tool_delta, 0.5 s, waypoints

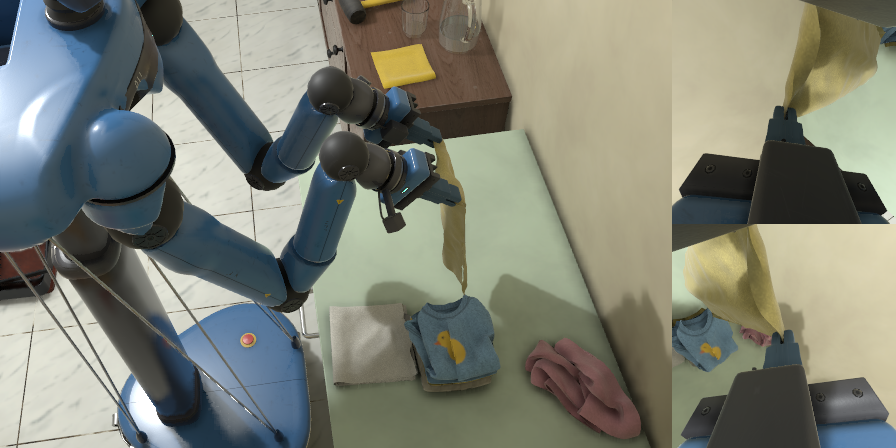R 148 939 730, 78 62 12, 62 -79 5, 2. L 128 941 864, 78 62 8, -61 79 -11, 3. Base. Camera 2172, -4 81 58, 100 5 0

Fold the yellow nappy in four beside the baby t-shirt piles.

R499499499500500500498 L500500499500500500497 B431435501
